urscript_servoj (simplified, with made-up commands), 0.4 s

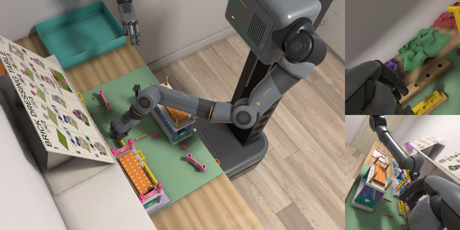R joints 22 102 -46 109 163 -48 -99, 428 -314 248, 10 32 -94, 27 90 34, 72, tips 17 2 124, 28 91 125, 6 91 125, -13 40 67. L joints 35 12 -51 72 3 -63 60, 639 5 114, 1 0 -100, -100 0 -1, 25, tips 17 -26 124, 25 -68 124, 6 -68 125, -13 -40 67. Torso joints 768. Base. Camera 860 647 1415, -29 -41 -86, -87 49 6
right: servoj([0.3772, 1.7737, -0.8012, 1.8950, 2.8388, -0.8424, -1.7194])
right: rq_move(64)
right: set_thumb([0.017, 0.002, 0.124])
right: set_index([0.028, 0.091, 0.125])
right: set_middle([0.006, 0.091, 0.125])
right: set_ring([-0.013, 0.040, 0.067])
left: servoj([0.6187, 0.2060, -0.8825, 1.2486, 0.0536, -1.1056, 1.0386])
left: rq_move(187)
left: set_thumb([0.017, -0.026, 0.124])
left: set_index([0.025, -0.068, 0.124])
left: set_middle([0.006, -0.068, 0.125])
left: set_ring([-0.013, -0.040, 0.067])
set_torso([0.768])
set_base([0.000, 0.000, 0.0000])

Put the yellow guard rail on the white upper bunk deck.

right: servoj([0.3770, 1.7757, -0.8009, 1.8969, 2.8400, -0.8421, -1.7201])
right: rq_move(63)
right: set_thumb([0.016, 0.002, 0.124])
right: set_ring([-0.013, 0.040, 0.066])
left: servoj([0.6805, 0.1383, -0.9743, 1.0235, 0.0542, -0.9662, 1.1333])
left: set_thumb([0.017, -0.025, 0.124])
set_base([0.000, 0.000, -0.0001])
